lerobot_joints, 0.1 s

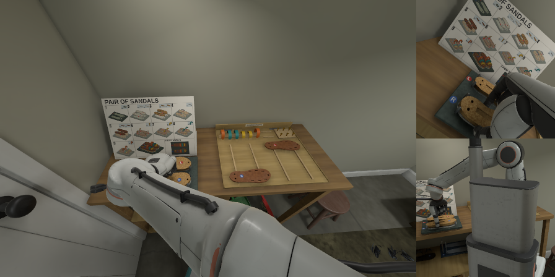R joints -99 4 114 -56 55 63, 67 545 848, 1 -2 -100, 69 73 -1, 28, tips 21 33 177, 21 100 178, 9 64 89, -14 60 80, -31 60 72. Torso joints 328. Base. Head 43 46. Camera -2 213 1395, 51 47 -72, 68 -73 0
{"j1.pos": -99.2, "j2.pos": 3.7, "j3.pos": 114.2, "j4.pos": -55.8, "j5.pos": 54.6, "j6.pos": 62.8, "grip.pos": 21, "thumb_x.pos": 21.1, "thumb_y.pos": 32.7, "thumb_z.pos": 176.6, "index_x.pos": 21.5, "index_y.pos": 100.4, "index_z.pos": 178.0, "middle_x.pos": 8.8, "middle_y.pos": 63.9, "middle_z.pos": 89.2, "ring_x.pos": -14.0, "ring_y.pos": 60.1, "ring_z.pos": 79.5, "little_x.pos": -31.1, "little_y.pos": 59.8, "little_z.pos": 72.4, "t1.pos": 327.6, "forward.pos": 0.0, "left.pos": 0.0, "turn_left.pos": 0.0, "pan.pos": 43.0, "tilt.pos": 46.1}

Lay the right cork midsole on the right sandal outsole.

{"j1.pos": -99.1, "j2.pos": 4.0, "j3.pos": 114.8, "j4.pos": -56.2, "j5.pos": 53.7, "j6.pos": 63.9, "grip.pos": 9, "thumb_x.pos": 23.2, "thumb_y.pos": 58.9, "thumb_z.pos": 169.7, "index_x.pos": 24.5, "index_y.pos": 75.5, "index_z.pos": 171.8, "middle_x.pos": 8.8, "middle_y.pos": 64.0, "middle_z.pos": 89.1, "ring_x.pos": -14.2, "ring_y.pos": 60.4, "ring_z.pos": 79.1, "little_x.pos": -30.3, "little_y.pos": 59.3, "little_z.pos": 72.7, "t1.pos": 327.7, "forward.pos": 0.0, "left.pos": 0.0, "turn_left.pos": 0.0, "pan.pos": 42.9, "tilt.pos": 46.1}
